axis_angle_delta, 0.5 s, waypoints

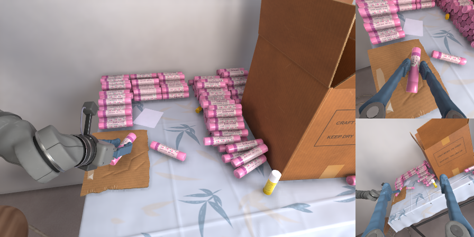R 487 -274 293, 57 82 -7, 75 -55 -36, 124. L 477 314 52, 67 35 -65, 46 -89 0, 24. Camera 311 -99 491, 53 57 -62, 75 -66 3

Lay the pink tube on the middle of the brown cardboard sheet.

right position: 0.0 0.0 0.0
left position: -0.9 1.5 -2.6; rotation: 0.00 0.00 -1.00 1.0; gripper: 0.0
